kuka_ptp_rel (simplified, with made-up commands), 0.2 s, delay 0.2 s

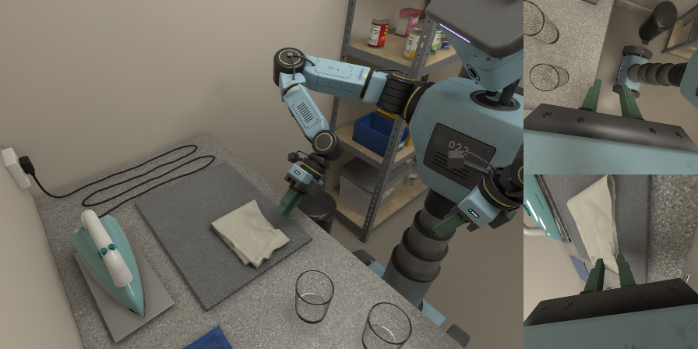R joints 106 60 -123 138 -148 67 2, 443 -231 66, 72 3 -70, -69 -5 -72, 24. L joints 120 47 -95 127 120 -71 171, 313 97 217, 1 -34 -94, -100 -4 0, 33. Torso joints 286. Camera 860 214 706, -47 -61 -64, -79 61 0

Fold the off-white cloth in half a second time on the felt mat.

R: PTP_REL {A1 0.28, A2 -0.64, A3 -0.17, A4 0.04, A5 -0.45, A6 0.72, A7 -7.36}
L: PTP_REL {A1 -0.04, A2 0.08, A3 -0.03, A4 0.07, A5 -0.06, A6 0.04, A7 -0.02}
